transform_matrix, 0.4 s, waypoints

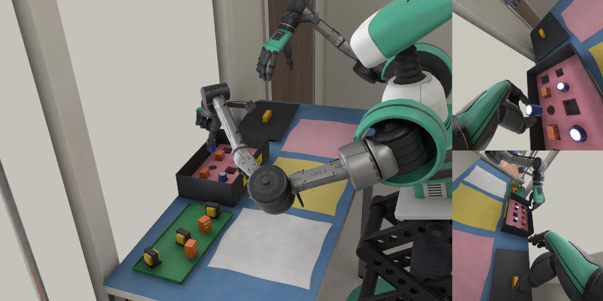R 517 -297 222, 0 0 -100, 41 91 0, 96, tips 15 -12 123, 21 106 124, 4 106 125, -13 107 122, -28 104 102. L 627 43 126, 24 11 -96, -37 93 1, 11, tips 15 -28 124, 15 -62 125, 7 -45 63, -10 -43 56, -22 -42 51. Base. Camera -8 1250 849, 38 -78 -49, -92 -39 -8
right matrix: -0.912 0.410 0.002 0.517 0.410 0.912 0.000 -0.297 -0.002 0.001 -1.000 0.222; gripper: 0.096; thumb: 0.015 -0.012 0.123; index: 0.021 0.106 0.124; middle: 0.004 0.106 0.125; ring: -0.013 0.107 0.122; little: -0.028 0.104 0.102
left matrix: -0.895 -0.375 0.242 0.627 -0.359 0.927 0.107 0.043 -0.265 0.009 -0.964 0.126; gripper: 0.011; thumb: 0.015 -0.028 0.124; index: 0.015 -0.062 0.125; middle: 0.007 -0.045 0.063; ring: -0.010 -0.043 0.056; little: -0.022 -0.042 0.051
base: 0.000 0.000 0.000

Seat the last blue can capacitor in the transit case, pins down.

right matrix: -0.912 0.410 0.002 0.517 0.410 0.912 0.000 -0.296 -0.002 0.001 -1.000 0.222
left matrix: -0.893 -0.374 0.250 0.631 -0.360 0.927 0.102 0.038 -0.270 0.002 -0.963 0.081; gripper: 0.000; thumb: 0.016 -0.042 0.120; index: 0.017 -0.049 0.121; middle: 0.007 -0.044 0.063; little: -0.021 -0.041 0.052
